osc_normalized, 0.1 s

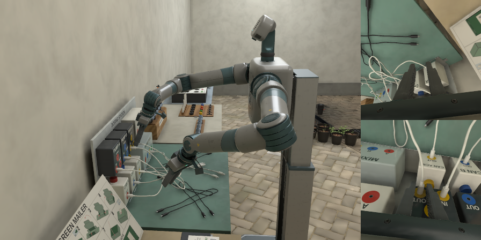R 718 10 212, 38 0 -93, 1 100 0, 25. L 495 404 195, 47 -34 -82, 58 82 0, 25. Base. Camera 288 1671 887, 11 -94 -31, -99 -11 -3

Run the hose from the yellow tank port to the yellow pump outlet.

[-0.002, 0.000, -0.001, 0.000, 0.000, 0.000, 0.61, 0.000, 0.000, 0.000, 0.000, 0.000, 0.000, 0.60, 0.000, 0.000, 0.000]
